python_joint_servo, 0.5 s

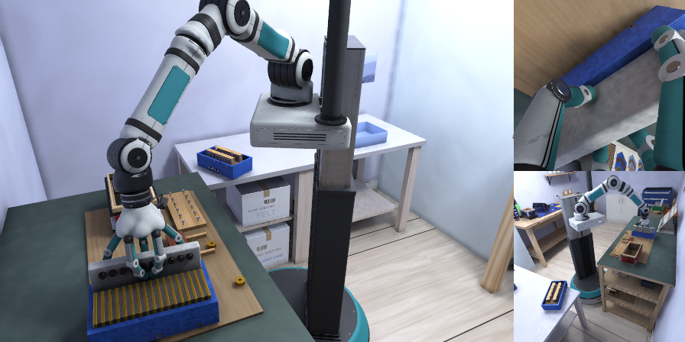R joints -61 53 80 16 40 -67, 344 603 951, -9 20 -97, -42 88 22, 19, tips 0 -20 146, 89 -29 145, 9 14 146, -8 14 147, -89 -29 145. Torso joints 800. Base. Camera 36 1231 1510, 10 -89 -44, -99 -10 -1
arm.servo_j([-1.061, 0.928, 1.397, 0.285, 0.699, -1.167])
arm.gripper.move(0.019)
arm.move_thumb(0.000, -0.020, 0.146)
arm.move_index(0.089, -0.029, 0.145)
arm.move_middle(0.009, 0.014, 0.146)
arm.move_ring(-0.008, 0.014, 0.147)
arm.move_little(-0.089, -0.029, 0.145)
torso.move(0.800)
base.move(0.000, 0.000, 0.000)

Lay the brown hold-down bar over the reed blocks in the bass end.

arm.servo_j([-1.058, 0.941, 1.396, 0.308, 0.683, -1.189])
arm.gripper.move(0.004)
arm.move_thumb(0.000, 0.009, 0.126)
arm.move_middle(0.007, -0.010, 0.132)
arm.move_ring(-0.005, -0.013, 0.131)
